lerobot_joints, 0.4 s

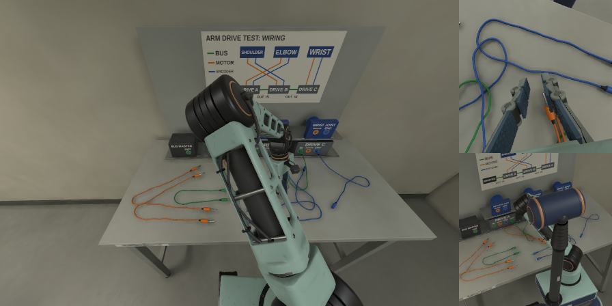R joints -42 47 -58 112 29 56 109, 417 -73 64, -24 -22 -95, -67 74 0, 25. Torso joints 321. Base. Camera 3 139 663, 74 3 -67, 4 -100 0
{"j1.pos": -42.4, "j2.pos": 47.0, "j3.pos": -57.8, "j4.pos": 111.8, "j5.pos": 28.9, "j6.pos": 55.8, "j7.pos": 108.8, "grip.pos": 18, "t1.pos": 320.7, "forward.pos": 0.0, "left.pos": 0.0, "turn_left.pos": 0.0}

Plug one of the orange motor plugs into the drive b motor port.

{"j1.pos": -42.2, "j2.pos": 46.9, "j3.pos": -57.7, "j4.pos": 111.8, "j5.pos": 29.0, "j6.pos": 55.8, "j7.pos": 108.7, "grip.pos": 18, "t1.pos": 320.7, "forward.pos": 17.5, "left.pos": 38.8, "turn_left.pos": 0.0}
